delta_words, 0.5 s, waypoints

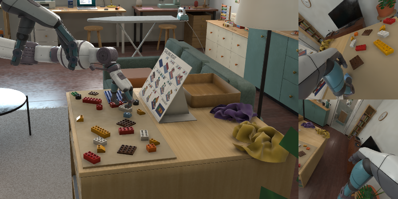R -259 251 953, -1 100 -1, 100 1 -1, 119, tips 21 -14 152, 30 130 154, 6 130 155. L -114 669 1719, 0 100 2, -77 -1 64, 23, tips 24 -28 133, 25 -88 135, 8 -54 93. Base. Camera 736, 1 35 94, 100 -2 0

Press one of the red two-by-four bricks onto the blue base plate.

R right 0 tipaway 0t500500500 L right 36 near 157 cw 36 close 1t500500501i500500500m500500500 B500500500
